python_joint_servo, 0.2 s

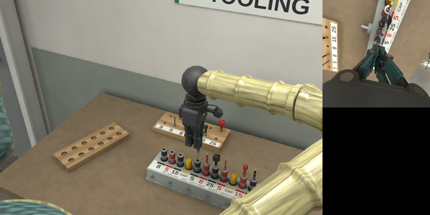R joints 138 62 42 114 -73 -79 -17, 643 -384 181, -1 0 -100, -86 52 1, 3. Torso joints 623. Base. Camera -268 -241 942, 83 -4 -56, -5 -100 -2
arm.servo_j([2.407, 1.086, 0.728, 1.998, -1.268, -1.374, -0.303])
arm.gripper.move(0.003)
torso.move(0.623)
base.move(0.000, 0.000, 0.000)

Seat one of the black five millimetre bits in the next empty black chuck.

arm.servo_j([2.395, 1.087, 0.716, 2.005, -1.284, -1.353, -0.298])
arm.gripper.move(0.000)
